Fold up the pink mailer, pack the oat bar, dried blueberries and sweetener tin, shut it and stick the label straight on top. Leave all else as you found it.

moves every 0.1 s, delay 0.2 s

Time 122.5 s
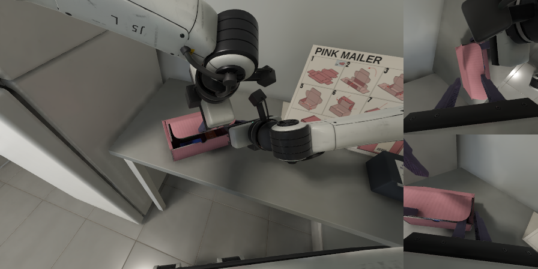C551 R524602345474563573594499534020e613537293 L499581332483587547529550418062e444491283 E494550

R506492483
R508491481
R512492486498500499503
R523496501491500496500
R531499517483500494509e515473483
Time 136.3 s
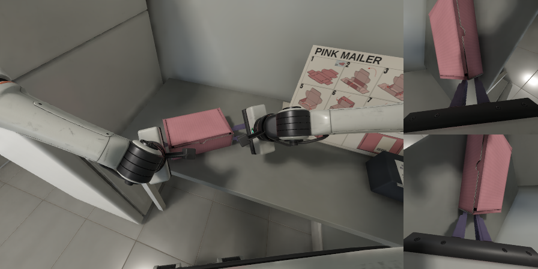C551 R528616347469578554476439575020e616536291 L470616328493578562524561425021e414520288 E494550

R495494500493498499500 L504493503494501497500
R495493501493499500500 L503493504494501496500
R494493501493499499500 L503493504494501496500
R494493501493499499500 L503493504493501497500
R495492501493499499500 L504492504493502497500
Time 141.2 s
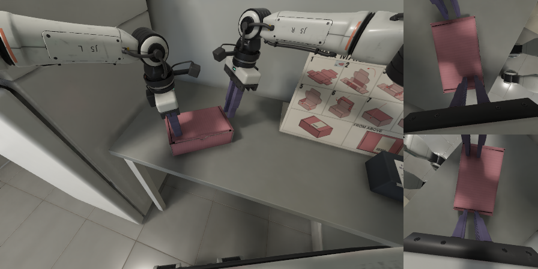C551 R524601357488599491469505595020e582525309 L481603339510599503529500404021e419517290 E494550

R500501502
hold
hold
hold
L488492496501502501500
R499500502501497500515 L475474492501505502503
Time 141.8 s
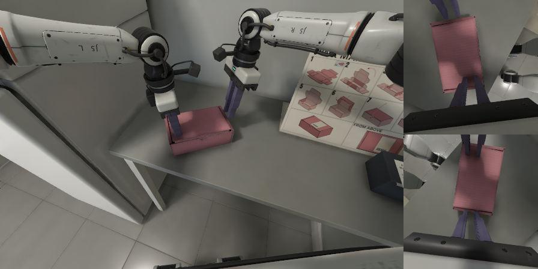C551 R524601357488599491470505595020e582525309 L481603339510600503529500404021e419517290 E494550

R495495507509485499500 L461467489502510504500
R491490513517473498531 L453474484502514507505
R487490517519467497500 L449480484502515509500e471482477
R482492519518465496515 L450482485502515509500
R476495520515464494500 L458485487501513508500
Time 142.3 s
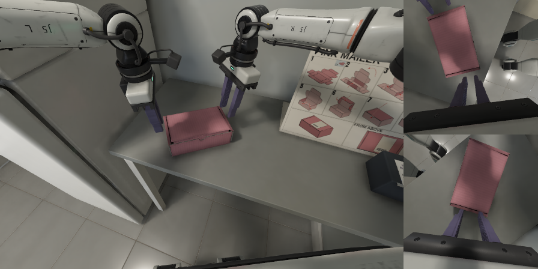C551 R521598361491599504444491583051e582522308 L463592332502600504513504401026e404508280 E494550

R470497521513464492513e473497505 L468489490500510506500
R466500523512464491500e466500506 L482494495500506504500
R465501524512463491513e466503505 L494498498
R464503523511463491500
R465505522511465491507
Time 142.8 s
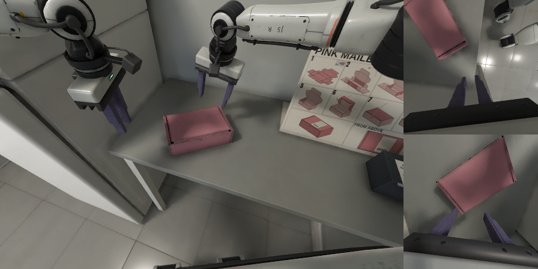C551 R506596372492597525404486525089e568522310 L447585326493599507494507400026e397505272 E494550

R469512518510472492500
R475521513507480494500
R483527508504489497500
R491527503
R497517501
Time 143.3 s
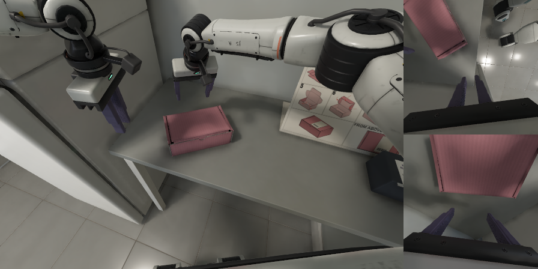C551 R489603381490593535404500472099e552530310 L446585326492599507494506400026e397505272 E494550

hold
hold
hold
hold
hold
R500500499
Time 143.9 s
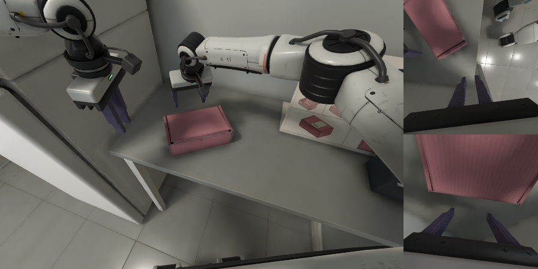C551 R488609382489593536404500471099e551532310 L447585326492599507494506400026e397505272 E494550

R500499499
hold
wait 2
R504500479
R509501458
R513500449
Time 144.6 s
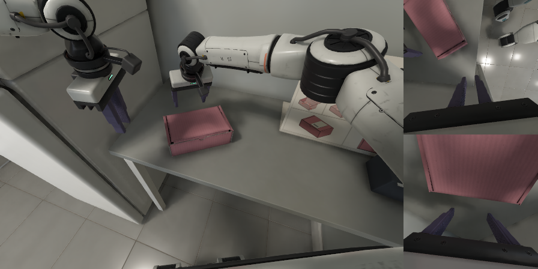C551 R488609380489593536404500471099e555530310 L447585326492599507494506400026e397505272 E494550

R512500452
R509502464
R506500478
R503491490
R502480498498500500500
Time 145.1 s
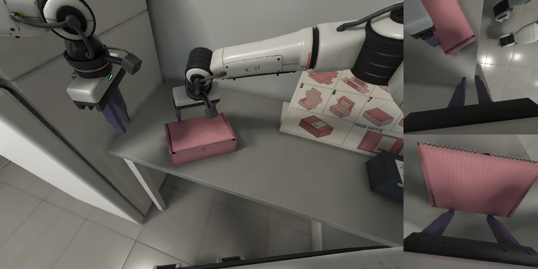C551 R494609358489592537404500471099e569523310 L447585326492599507494506400026e397505272 E494550

R507471497495500499500
R512469494493500498500
R508481495
R502494498
hold
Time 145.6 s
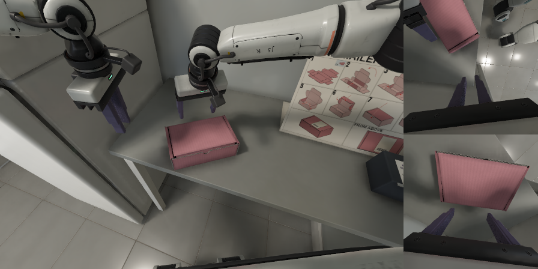C551 R497596355491595531404500471099e573517308 L446585326492599507494506400026e397505272 E494550

hold
R506502479496500499500
R511504458492500498500e511492496
R512504451491500497500
R510506455492500497500
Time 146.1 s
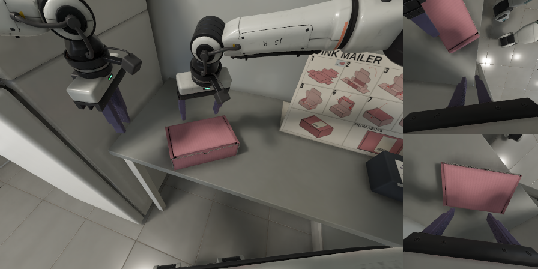C551 R500597346492597525404500471099e575515307 L447585326492599507494506400026e397505272 E494550

R508510466494500499500
R506513477
R503514488
R501512496
R500511500
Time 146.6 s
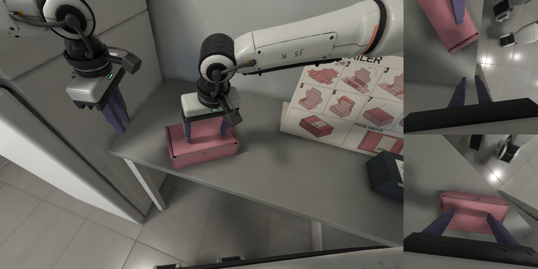C551 R504602330494598517404499471099e579515307 L446585326492599507494506400026e397505272 E494550

R500512500
R500512500
R500512500499500500500
hold
hold
hold
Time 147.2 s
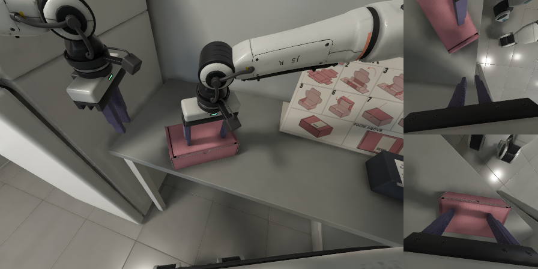C551 R504603331495598517404500471099e579516308 L446585326492599507494506400026e397505273 E494550

hold
hold
L499501502
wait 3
R501497493501500500496
R501484484503500501473 L503502502500498498519
R499482474509500503500 L518507501499492492500
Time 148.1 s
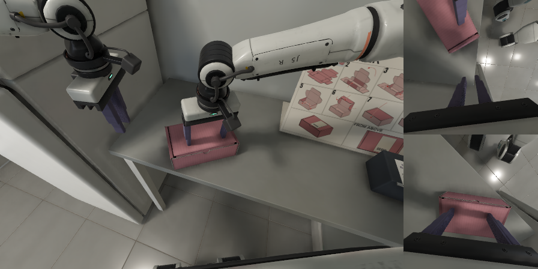C551 R505602329495598517404501471099e579515307 L446585327492599507494506400026e397505272 E494550

R498492467513500504461 L533514501499486484537
R496507471513500504500e493490499 L540518503498483481500e497515505
R495515480512500503495 L540519503498482481515e497515505
R495517490509500503500 L535522503499486484500e499516506
R496517497505500502500 L529526503500491489500
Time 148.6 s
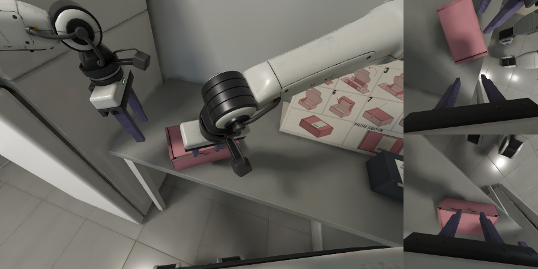C551 R504601315489592538404500471050e578510305 L462593328517598506520502402070e396512275 E494550

R498511501502500501500 L520525503500495494500
R499504501 L512522503
L505517502
L502513500
L500509500
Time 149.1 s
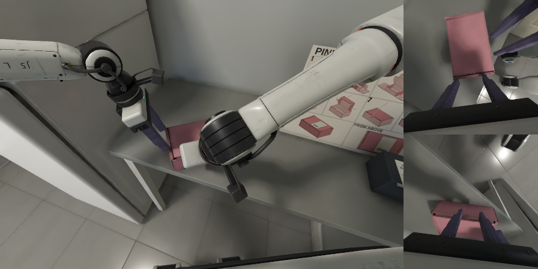C551 R502606315487590542404500471050e576513307 L472605330526596507529499404070e398519279 E494550

L499509500
hold
hold
hold
hold
R500501501
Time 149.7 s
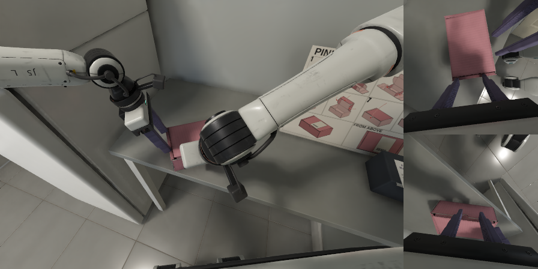C551 R502606315487590542404500471050e576513307 L472606330527596508529500404070e398519279 E494550

R500501502
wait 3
R499500504
R498500508
R498500508
R499501506
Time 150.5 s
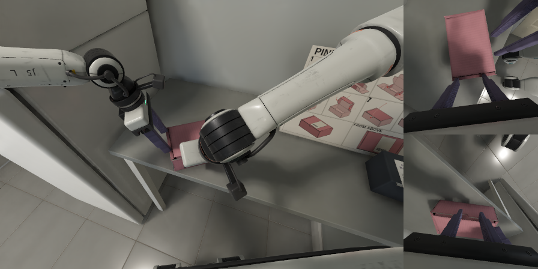C551 R502606316487590542404500471050e576513307 L472606330527596508529500404070e398520279 E494550

R499500505
hold
R499500504
hold
hold
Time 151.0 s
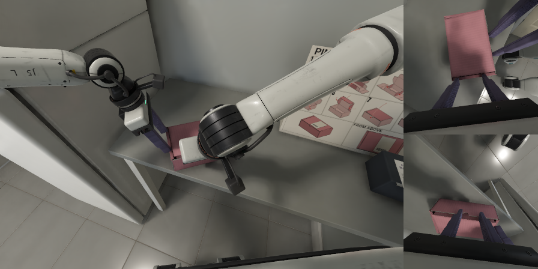C551 R502606317487590541404500471050e576513307 L472606330527596509529500404070e398520279 E494550

hold
R500499504
R499496504
R499493504501500500500
R499492504
R499493504
hold
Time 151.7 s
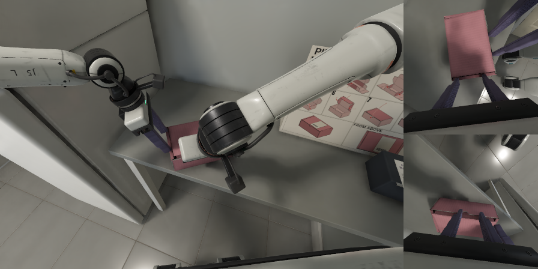C551 R501604318487590542404500470050e577512307 L472606330527596509529500404070e398520279 E494550

R500499501
hold
hold
R502500492 L495489496499502503497
R506501485500500500540 L489471491500504506482
R510515487500500500540 L478464487501509510500
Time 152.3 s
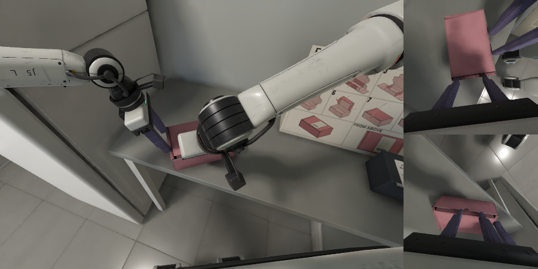C551 R501602318487590542404500471050e577511306 L472606330527596508529500404070e398519279 E494550

R513530495500500500540 L465471483501513515473
R508530506500500500540 L458477482501516517500e495476485
R501519513500500500540 L458480482501516518492
R497508516500500500529 L464483484500513515500
R496503518 L473487489500510511500
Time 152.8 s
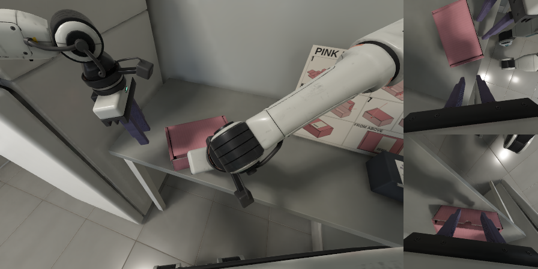C551 R506612315487590542404500471082e578518308 L456590321506600507507506400028e394506270 E494550

R495501520 L485494494500506507500
R495500520 L495498498
R494500520500500500500
R494500519e495499501
R495500515e496499501
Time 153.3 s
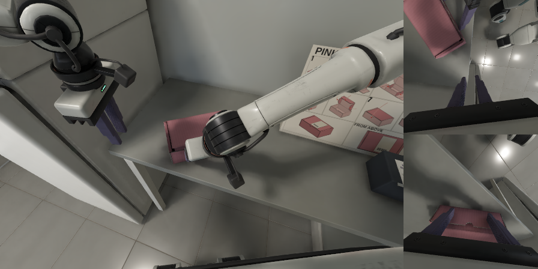C551 R503614325487590542404500471100e577519308 L447585317492599507494507400027e393504268 E494550

R498497509e499498500
R501482496e504488496
R503465488e509478492
R501458496e509475490
R497461512501500500500e505479492
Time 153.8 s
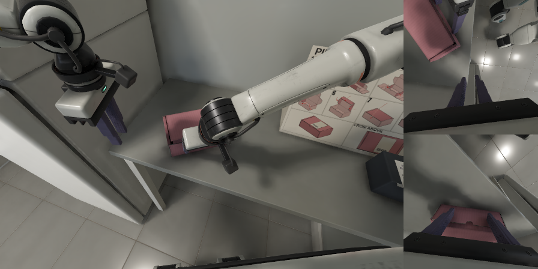C551 R502609329487590542404500471100e579514306 L447586317492599507494506400027e393504268 E494550

R492476531e498490497
R488492545501500500500
R486500551502500501500
R485500551503500501500
R486499551503500501500
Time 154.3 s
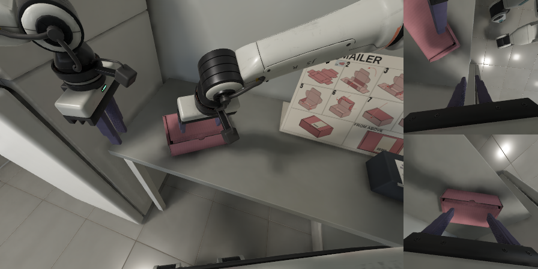C551 R498595342487589543404500471100e576510306 L447585317492599507494507400027e393504268 E494550

R486500551503500501500
R486500551503500501500
R485502549503500501500
R488513543503500501500
R490525535503500501500
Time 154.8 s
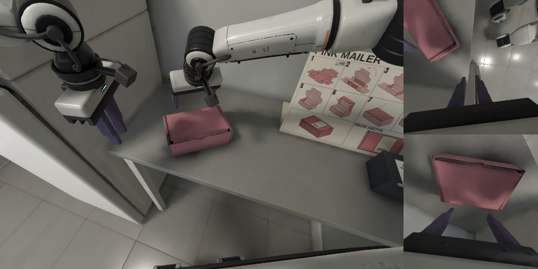C551 R490595370486587547404500471100e564518309 L447585317492599507494507400027e393504268 E494550

R494531523
R497530511
R499519503
hold
hold
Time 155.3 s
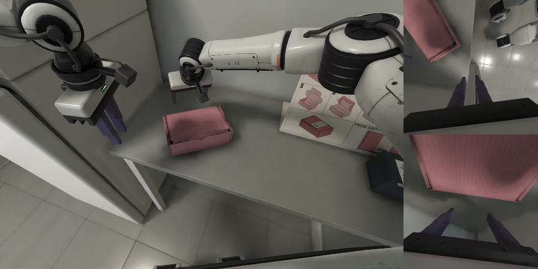C551 R486608383485586549404500471100e556529310 L447585317492599507494507400027e393504268 E494550

hold
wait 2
L500500499
R500500499
hold
hold
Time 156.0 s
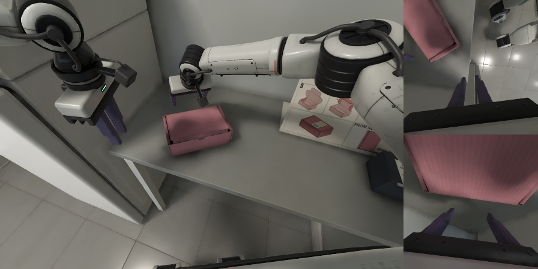C551 R486608383485586549404500471100e557529310 L447585317492599507494507400027e393504268 E494550

hold
R512502456485500496500
R523503416472500492500e521481499
R519499430478499493500
R510499464488499496500
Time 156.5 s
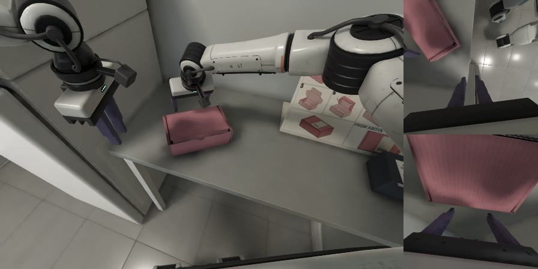C551 R491609365490594532404500471100e562525310 L447585317492599507494507400027e393504268 E494550

R504493488
R501481498
R505469498
R510465495
R508477496
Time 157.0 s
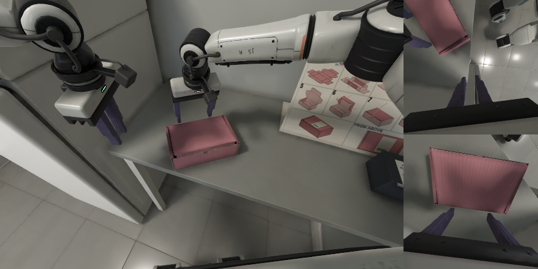C551 R494601356493597522404500470100e565520310 L447585317492599507494507400027e393504268 E494550

R503492499
hold
hold
R507502479498500500500
R513504458497500499500
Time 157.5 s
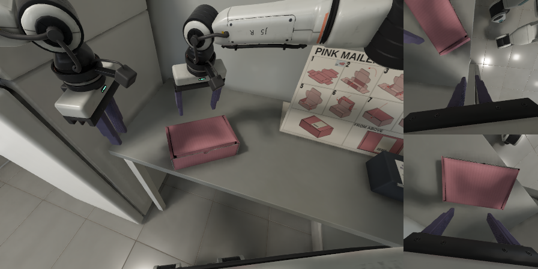C551 R496595355493597522404500470100e568517309 L447585317492599507494507400027e393504268 E494550

R515504452497500499500
R513506455497500499500
R510511465e512496496
R507514477e506499498
R503514488
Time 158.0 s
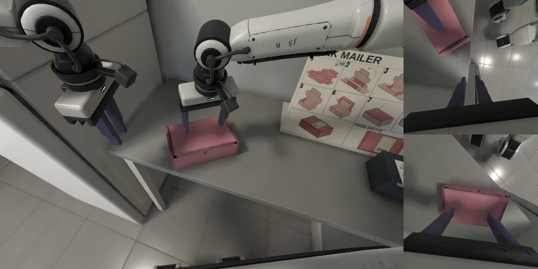C551 R503598334495598518405500470100e578513307 L447585317492599507494507400027e393504268 E494550

R501513495
R500511499499500500500
R500510501
R500508501
R500506500
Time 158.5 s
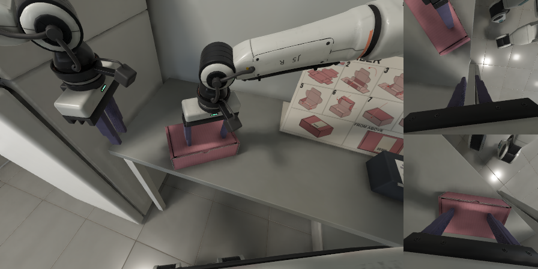C551 R504604331495598517404500471100e579516307 L447585317492599507494507400027e393504268 E494550

R500503500
hold
hold
R505482501500507503495
R512464502501516506482
R521467502502526511500
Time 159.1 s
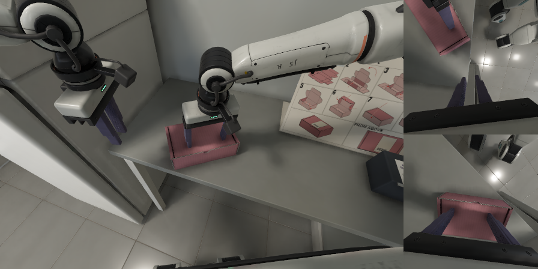C551 R505605330495598517404500472100e580515307 L447585317492599507494507400027e393504268 E494550

R528481502503534514469e543492481 L503500501500499499500
R531488503503537515500e543496479 L515502511499494496500
R531490503503538515478e540500478 L528503522498489492500
R532491504502539515500e538504477 L535504527498487490500
R532491504502538516487e534507476 L535503527499487490500
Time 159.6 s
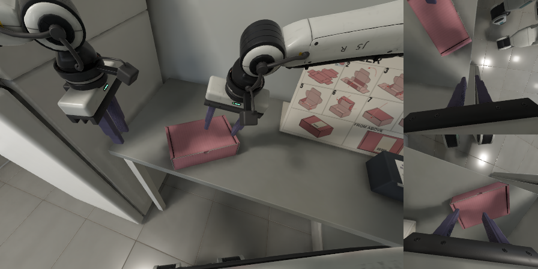C551 R518592332485595527406477527059e602512297 L451586320496600506500506400027e397505272 E494550

R532491503503538515500e532507476 L534502526499487490500
R532491503503538515492e526507477 L531503525499488491500
R528492503502533513500 L526503521500490492500
R523493502502526510500 L520502515500492494500
R513495501501515506500 L511500508
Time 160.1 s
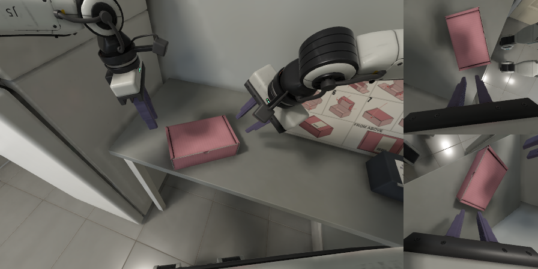C551 R535587334483588544456453577036e619515284 L469588335512599504524501403027e407509282 E494550

L503500503501499499500
R500501500500501500500
hold
R500500500
B500500499
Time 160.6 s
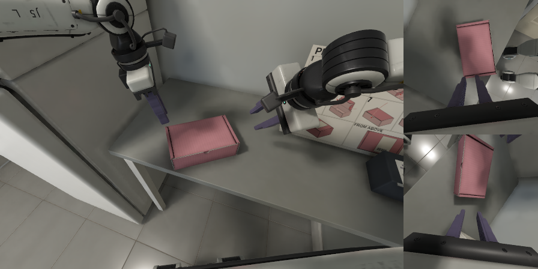C551 R540585335485586548475450583036e621517282 L473588338516599505530500404027e408510283 E494550

B501500491
B503500476
R501501500 L502500500 B505500460
R502501500 B506500446
B507499437
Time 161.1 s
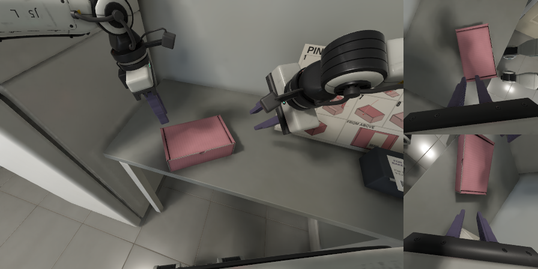C551 R540585335485586548475450583036e621516282 L473588338517598505529500404027e408510283 E494550

B508499433
B508500435
R500500500 B507500441
B505500451
B503500465
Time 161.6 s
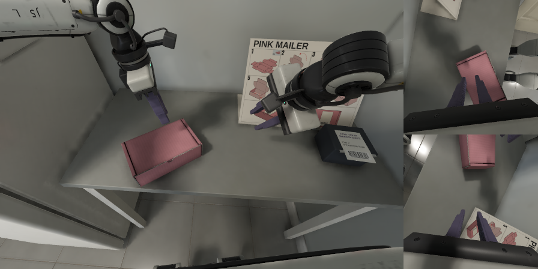C551 R540586335485586548475450583036e622517282 L473588338516599505529500404027e408510283 E494550

B502500482
R499500500 L499500500 B497500494
R498500501 L498500500 B486500494
B472500487
B459500479
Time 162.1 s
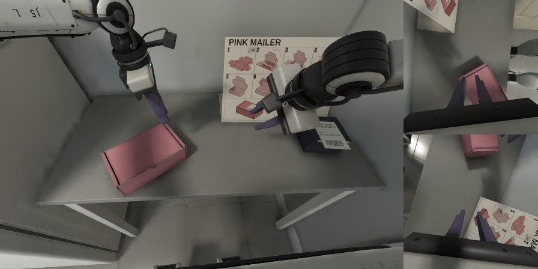C551 R540586335485587548475450583036e622516281 L473588338516599505529500404027e408510282 E494551

R501499498 L502499499 B448501473
B442502470
B439502469
B440502469
R501500500 B444501471
